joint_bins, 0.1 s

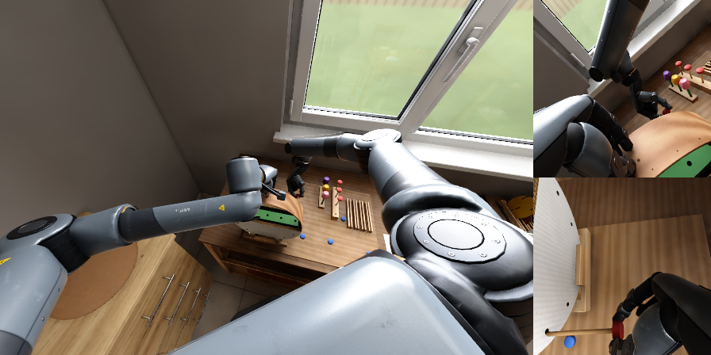R joints 59 51 -91 56 118 -70 -10, 486 -337 136, -80 3 -59, 55 40 -73, 6, tips 15 31 122, 25 63 124, 6 45 64, -14 43 56. L joints 64 27 -79 115 33 -69 64, 433 -161 331, -1 -1 -100, -73 68 0, 6, tips 17 -35 124, 24 -58 124, 6 -58 124, -13 -40 67. Torso joints 810. Base. Head -22 51. Camera 120 -29 820, 59 -24 -77, -38 -93 0

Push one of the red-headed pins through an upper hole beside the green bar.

128 129 128 130 128 129 129 0 128 128 128 128 128 128 128 128 128 128 128 128 128 128 128 128 128 128 128 28 128 128 128 128 128 128 128 128 128 128 128 128 128 128 128 128 128 128
